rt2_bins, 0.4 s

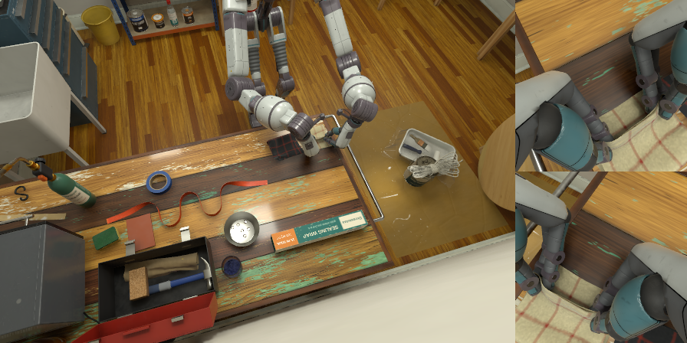R 790 -43 35, -60 23 -77, 80 16 -58, 0, tips 21 48 154, 31 64 155, 5 60 154. L 787 62 33, -60 -23 -77, -80 17 58, 0, tips 21 -47 154, 31 -63 155, 6 -60 154. Base. Camera 1421 -489 1192, -43 13 -90, 28 96 0

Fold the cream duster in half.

0 130 126 129 128 128 128 255 127 120 132 128 134 131 128 133 130 130 129 130 128 128 128 255 127 135 131 128 122 131 127 124 129 128 128 128
